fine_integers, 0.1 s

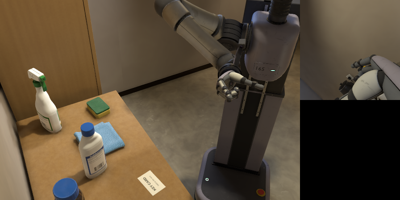R 521 -82 388, 69 70 17, 70 -71 5, 61, tips 13 -11 103, 13 89 104, 5 37 67, -9 33 60. Camera 1136 -120 839, -73 -25 -63, -30 95 -2
52145,-8217,38793,-15758,-7030,-19179,6061,1270,-1051,10324,1295,8867,10395,472,3673,6670,-855,3339,6001

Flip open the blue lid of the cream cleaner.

52152,-8205,38793,-15760,-7047,-19180,6046,1251,-1032,10330,1279,8892,10416,472,3673,6270,-855,3339,5601
